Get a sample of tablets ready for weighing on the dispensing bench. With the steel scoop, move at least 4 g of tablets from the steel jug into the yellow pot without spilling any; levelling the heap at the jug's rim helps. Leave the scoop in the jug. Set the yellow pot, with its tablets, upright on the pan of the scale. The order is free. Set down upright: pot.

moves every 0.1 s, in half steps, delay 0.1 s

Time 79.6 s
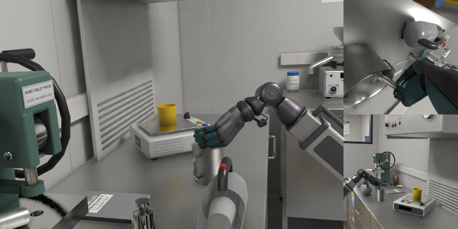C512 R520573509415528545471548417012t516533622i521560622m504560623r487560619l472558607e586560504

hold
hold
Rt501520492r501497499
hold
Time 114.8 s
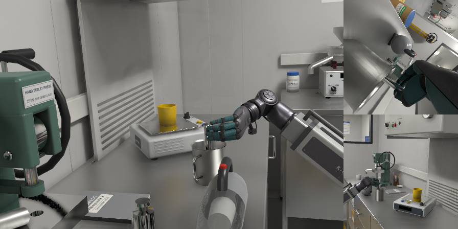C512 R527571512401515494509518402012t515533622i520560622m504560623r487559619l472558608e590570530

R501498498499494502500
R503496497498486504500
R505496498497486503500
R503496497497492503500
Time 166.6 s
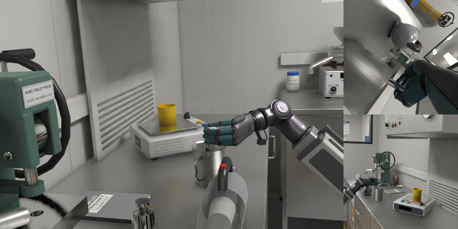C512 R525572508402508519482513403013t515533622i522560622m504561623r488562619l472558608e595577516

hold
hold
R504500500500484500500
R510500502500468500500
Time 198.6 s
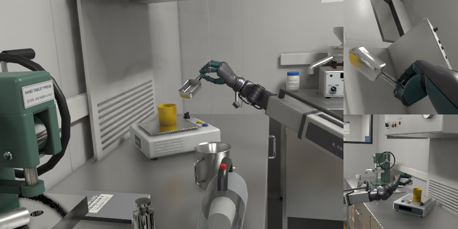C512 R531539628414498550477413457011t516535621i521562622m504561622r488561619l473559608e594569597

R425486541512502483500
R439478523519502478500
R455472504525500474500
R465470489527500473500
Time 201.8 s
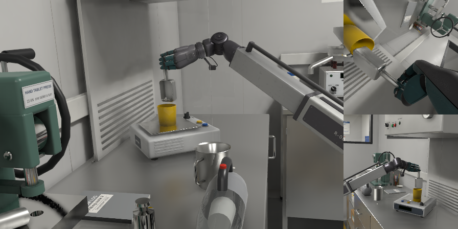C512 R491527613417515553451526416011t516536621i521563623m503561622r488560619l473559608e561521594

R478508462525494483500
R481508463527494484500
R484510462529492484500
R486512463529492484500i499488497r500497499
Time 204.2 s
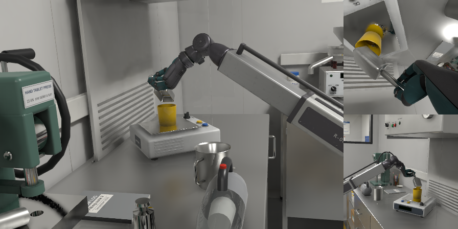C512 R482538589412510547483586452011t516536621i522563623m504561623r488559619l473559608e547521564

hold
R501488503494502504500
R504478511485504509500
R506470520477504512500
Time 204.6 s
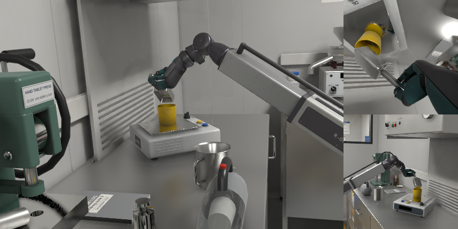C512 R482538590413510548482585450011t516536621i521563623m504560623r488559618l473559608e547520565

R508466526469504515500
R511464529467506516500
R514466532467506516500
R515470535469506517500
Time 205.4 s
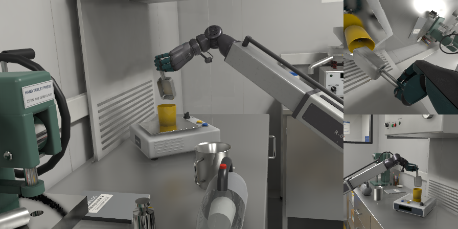C512 R488525603414513549462548421011t516536621i521562622m504560623r488559619l473559608e556515585

R522484538468504519500
R524488539469504517500
R528490536469504517500t497517493
R534492532468504519500
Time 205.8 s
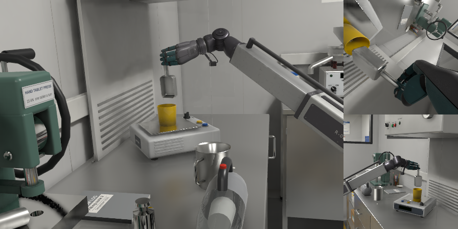C512 R494522613414515548455519413011t515535621i521562622m504561623r488560619l473559608e562518595

R541494525467502520500
R552500512469500521500
R564506500471498522500
R573510484471496522500
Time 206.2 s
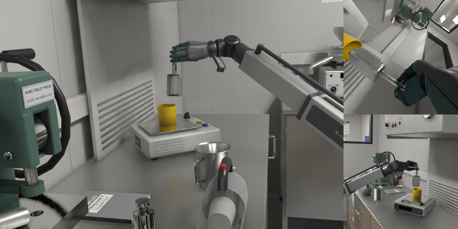C512 R504522618412513545453491412011t514535621i521561622m504561623r488560619l473559608e572524602

R578514473469496521500
R580520468470494519500t500518492i499489497r501496499
R578520467470494519500
R578520467470494519500
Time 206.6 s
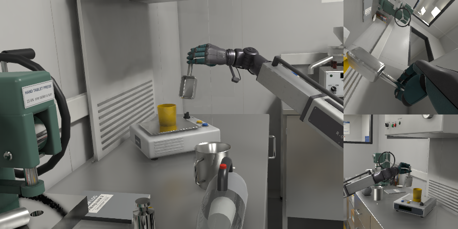C512 R520525613409509540460464416011t513535621i521561622m504561623r488561619l473559608e588536599

R579520465470492519500
R580522463470492519500
R580520463470494519500t501519493m500496499
R579520465470494519500
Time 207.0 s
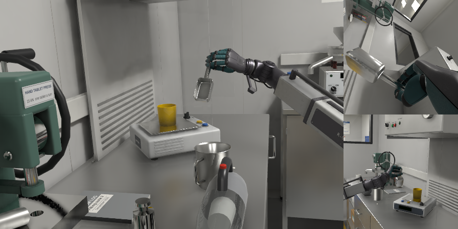C512 R538529606406504534471441425011t513534621i521560622m504561623r488561619l473559608e602549592

R575520468470492519500
R563516471476494515500
R545512478482496512500t503519492i500491497r500495498
R522506486
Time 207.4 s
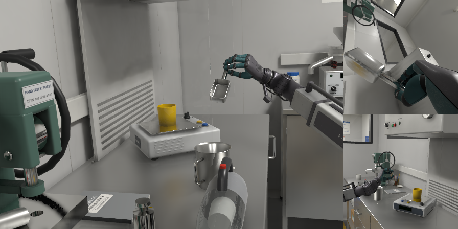C512 R553533599405498530482424438011t513534622i521560622m503561623r488561619l473559608e615560584

hold
R499500497
hold
hold
hold
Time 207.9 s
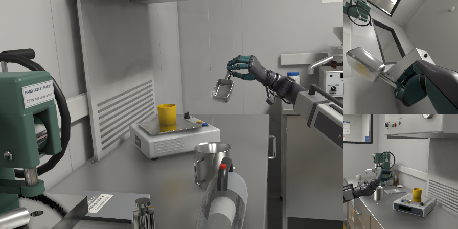C512 R555533598404497529484422439011t514535621i521561622m503561623r488561619l473559608e617563582

R500496476508496497500
R500494450516492494500
R502492426524488491500
R500492417526486490500
R499492412529486489500
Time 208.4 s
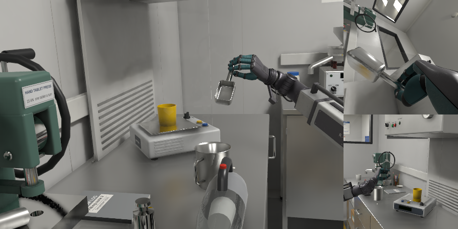C512 R555533590403498524484430431011t514535621i521561622m503561623r488561619l473559608e618560578

R496492411531486490500
R492492409531484490500
R486492408531486490500
R481492410532486492500t503518493i499489497
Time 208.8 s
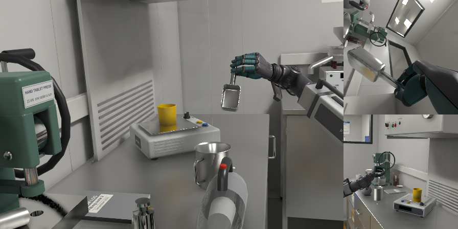C512 R554531571401502515486448416011t514535621i521561622m503561623r488560619l473559608e618553569

R476492411531486494500
R471492413531488494500
R469494412531488494500
R466494413533488495500
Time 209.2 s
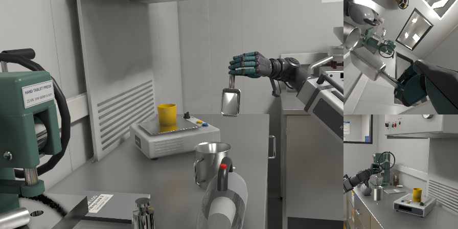C512 R550530552400504508491469405011t515535621i520561622m503560623r488559618l473559608e613546558

R462494413533488495500
R458494416532490497500
R459494419532490497500
R460494417532488497500
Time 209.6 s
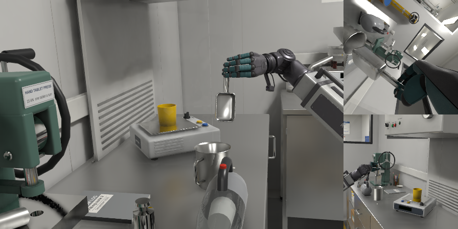C512 R542529534400507502498492400011t516535621i520562622m503560623r488559618l473559608e605539547

R460498417534488498500
R459504419534490498500
R461508419534490498500
R470522425531492499500
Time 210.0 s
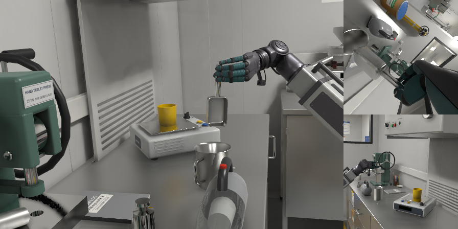C512 R534529517400509497505517401011t516535621i520562622m503560623r488559618l473559608e597533534

R477536437527494499500t500517493r500498499
R488542458520496500500
R495538476511498500500
R500522491504498500500t499518493i500486497m501495498r500499500l500499500
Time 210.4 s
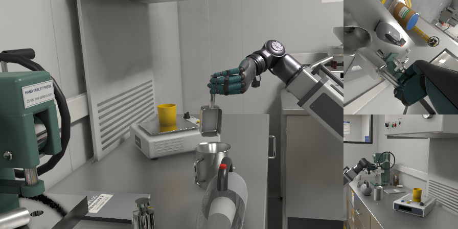C512 R529536505401511495509535407011t516535621i520562622m504560623r488558618l473559608e592534523

R499508497
hold
hold
hold
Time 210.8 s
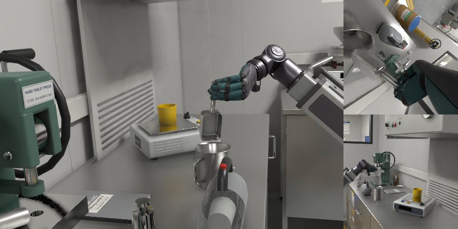C512 R530539504401511494510537408011t515535622i521561622m504559623r488559618l473558608e593536522

Rt500520492i500488497r500497499
hold
R498500499
hold
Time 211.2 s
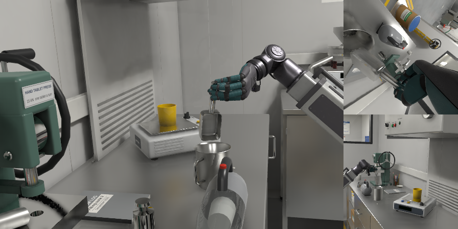C512 R530539504401511494510537408011t515535622i521561622m504559623r488559618l473558608e593536522

hold
R499500497500502496500
R501500494500502491500
hold
hold
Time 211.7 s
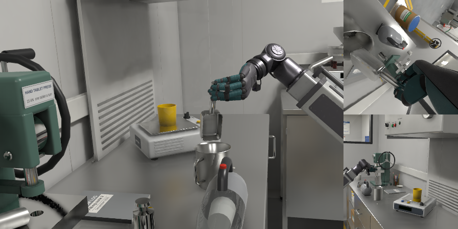C512 R530539503401514495510536407011t515535622i521561622m504559623r488559618l473558608e592535521

hold
R498502499
R498512499e500512500
R498526499e502526501
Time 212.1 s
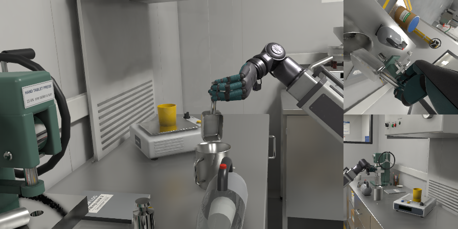C512 R530539503401514495510536407011t515535622i521561622m504559623r488559618l473558608e592535521

R498540499e500540500
R498550499e502548501
R498558499e503556499
R498556499e503554499
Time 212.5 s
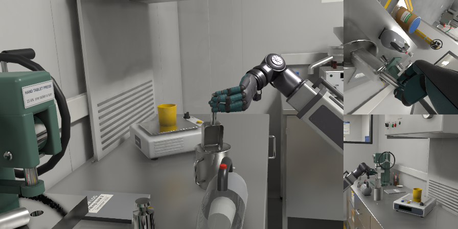C512 R530549503401514495510536407011t515535622i521561622m504559623r488559618l473558608e592543521

R499548497e503546499
R499538497e501538498
R498540499e501538498
R498540499e500540500
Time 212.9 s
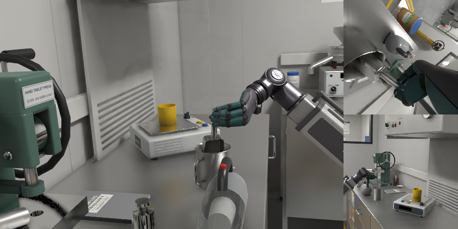C512 R530559503401514495510536407011t515535622i521561622m504559623r488559618l473558608e593553521

R498542499e500542500
R498544499e500544500
R498544499e500544500
R498536499e500536500
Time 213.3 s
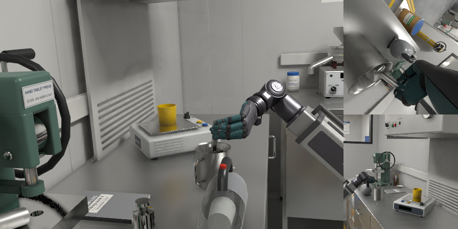C512 R530567503401514495510536407011t515535622i521561622m504559623r488559618l473558608e592563521

R499524497e501524498
hold
R498504499
Rt501519492i499490497m500496498r501497499
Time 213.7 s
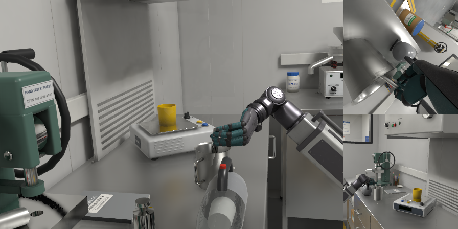C512 R530572503401514495510536407011t515534622i521561622m504559623r488559618l473558608e592568521

hold
hold
hold
Rt502520492i499489497m500496499
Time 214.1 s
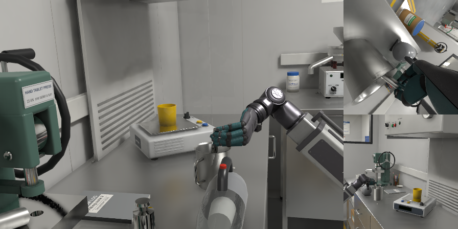C512 R530572503401514495510536407011t515534622i521561622m504559623r488559618l473558608e592568521

hold
hold
hold
hold
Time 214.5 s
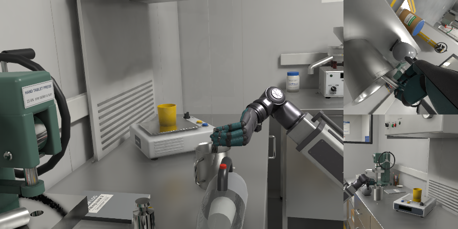C512 R530572503401514495510536407011t515534622i520561622m504559623r488559618l473558608e592568521

R500504489508500501500
R503508479516500503500t501515495i500492498m500497499r500498499
R502508481513500501500t500505499i500497500m500499500r500499500
Rt500499500i500501500m500501500r500501500
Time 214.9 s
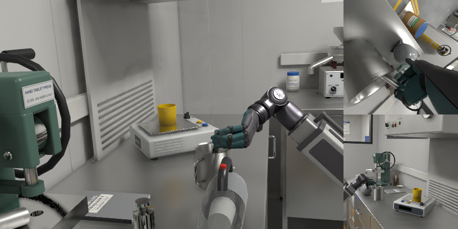C512 R530573500401514496510543410011t515534622i520561622m504560623r488559618l473558608e593568519

Rl500501500
Rt500500499i500501500r500501500l500502500
R498500499t500500499i500501500m500501500r500501500l500502500
Rt500498500i500503500m500503500r500503500l500504500
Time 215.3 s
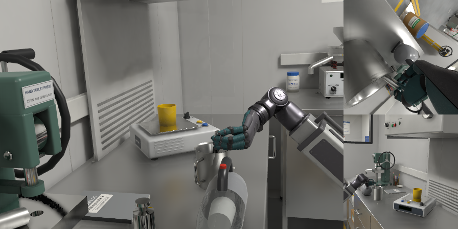C512 R531574500401514496510543410015t514532622i520563623m504561623r488560619l473559608e593568518

R498500499502500501500t501494500i500507500m500508500r500507500l501506500
Rt501491500i500509500m500510500r500510501l499513500
R498500499500500500500t501490500i501510500m500511500r500511501l500513500
Rt500490500i501510500m500511500r500512501l499514499
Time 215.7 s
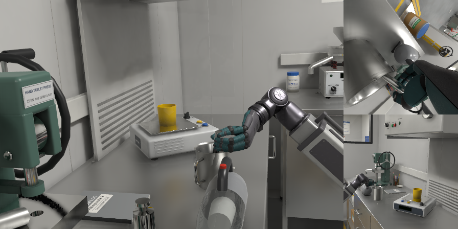C512 R530573500401514496510544411027t515527622i520569623m504568623r488567619l473566608e593568517

Rt500492500r500509500l500509499
Rl500506499
hold
hold
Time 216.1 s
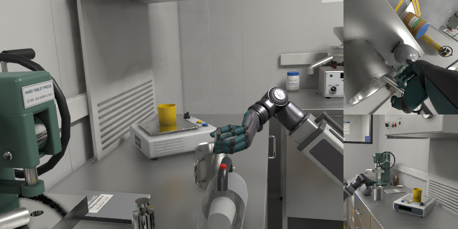C512 R530573500401514496510544411047t515516622i521579623m504579623r488579619l472581607e593568518

hold
R503500497
R528494497
R554484497
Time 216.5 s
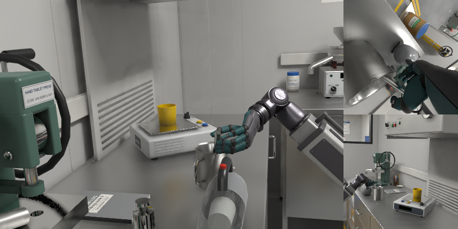C512 R531573500401514496510544411048t515516622i521579623m504579623r488580619l472581606e594568517

R568470504
R557466510
R529480508
hold
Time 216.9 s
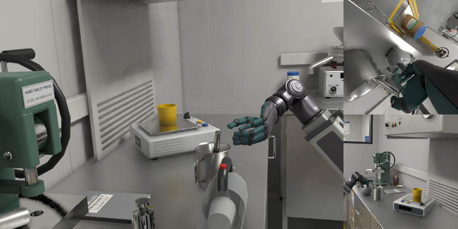C512 R544568501401514496509544411048t515516622i521579623m504579623r488580619l472581606e604564518

hold
hold
hold
hold
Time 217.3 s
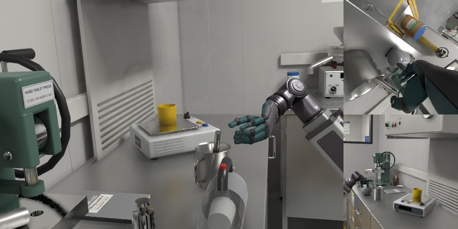C512 R544567502401514496510544411048t515516622i521579623m504579623r488580619l472581606e605564518

hold
hold
Rt500499500i500502500m500499499
Rt500493501i499508500m500491497r500494499l500498500
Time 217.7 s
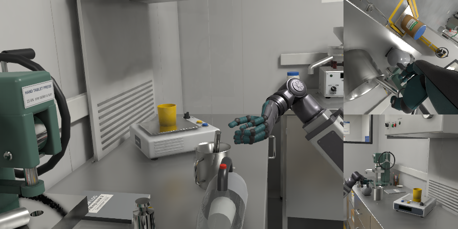C512 R544567502401514496510544411048t515516622i521579623m504579623r488580619l472581606e605564518

Rt500484501i497517498m501477488r500480493l502484500
Rt500481501i495520496m502465475r502460475l506464490
Rt500481499i496516496m502471474r503462466l508460475
Rr503476469l507470466
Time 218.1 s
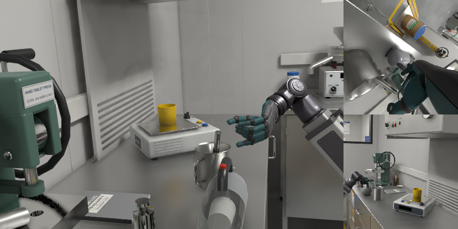C512 R544567502401514496510544411060t515499623i517598620m505548605r489547604l476554602e605564518

Ri499503499m501494491l504487477
Rm500496493
Rm500497494r500499497
Rl502499498
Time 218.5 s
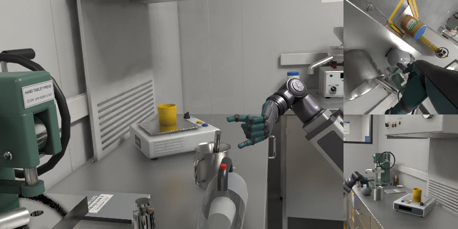C512 R544567502401514496510544411066t515490622i516604618m506537590r491532580l481533574e605564518

hold
Rm500500499l501500498
hold
hold
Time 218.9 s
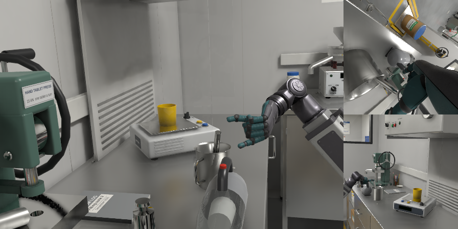C512 R544567502401514496510544411065t515490622i516604618m506536587r491532579l481532572e605564518

Rl501500499
hold
hold
hold
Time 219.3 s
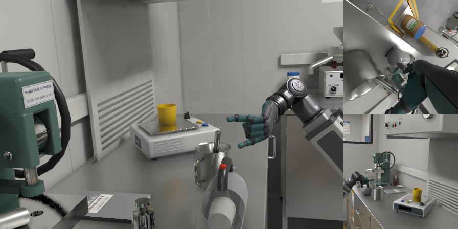C512 R544567502401514496510544411065t515490622i516604618m506536587r491532578l481532571e605564518

hold
hold
hold
hold
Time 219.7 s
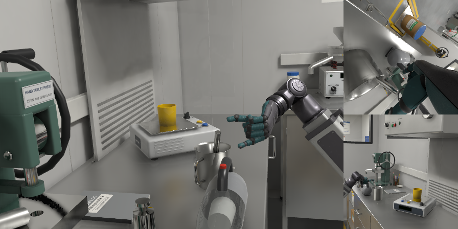C512 R544567502401514496510544411065t515490622i516604618m506536587r491532578l481532571e605564518

hold
R503502512489504495500t500502500i500498500
R508502527475508491500t500506500i500495501
R507502538468510488500t500509500i500493502
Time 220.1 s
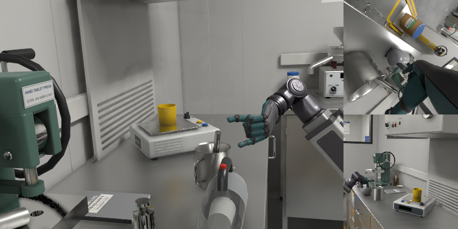C512 R545568503401516497509539408063t515491622i516602619m506536587r491532578l481532571e605564519

R506502542468512488500t500510500i499491503
R501500542466514487500t500509499i499491501
R497498540466516487500t500510493i500490494
R494500539468518488500t500511487i500490488
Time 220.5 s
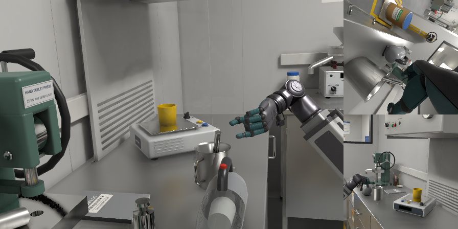C512 R546568512403524501503514401045t515503621i515591621m506536587r491532578l481532571e607566527

R494502539471520487500t500509487i501490485
R495500535471522487500t501509491i501490490
R496500533472524485500t502509494i502490495
R495502531472524485500t502510496i502490498
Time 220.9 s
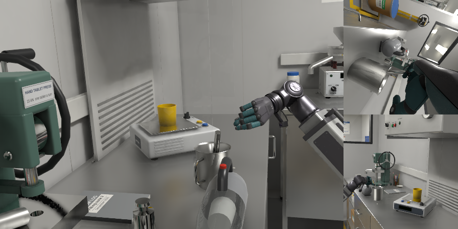C512 R546568520406533507490495401028t516515608i516579607m506536587r491532578l481532571e607567532

R496504529473524486500t501510498i501494500
R497506527473524486500t500504499i500495500
R497508527473524486500t500503500i500496500
R497508527476524485500
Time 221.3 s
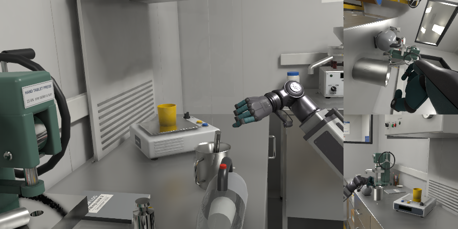C512 R545570528413547516470474408012t517526604i517569606m506536587r491532578l481532571e609567534

R499510526476526485500t500502500
R500510524476526485500t500499499i500498499
R501514522475526482500t500503498i501494497m500499498r500499497l501500498
R502516521475524482500t500501500i500500499m500501500r500500499l501500500
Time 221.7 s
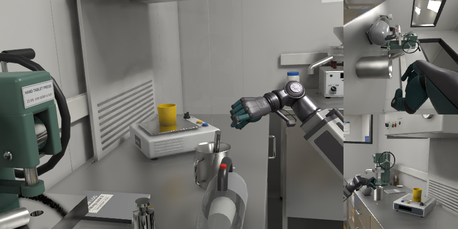C512 R546573533423560521450463421009t517527604i518566605m506536586r491532578l481532571e609568535

R503518519477524483500t500503499i500498499m501500500r500500499l501500499
R503520517478524481500t500500501i499503502m500501501r500500501l501501501
R507524514478524480500
R510526513479524478500
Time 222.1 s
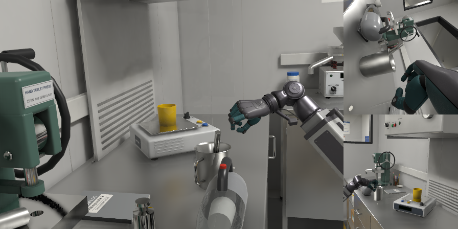C512 R547577537433572521435458437006t517530603i518565604m507536586r491531578l482532570e610568535

R510526511479524478500
R511526509480524476500
R510524507480524476500
R508522508481522474500
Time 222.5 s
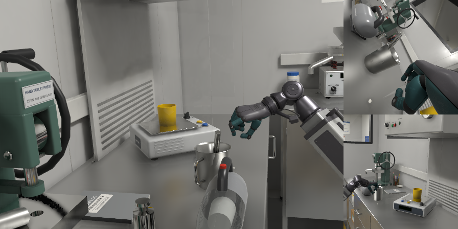C512 R550584540452586519417463459007t517529604i518566606m506537586r491531578l482532571e609567534

R506520507481522474500
R501516507484522473500
R498514505484524473500
R491514505484524473500
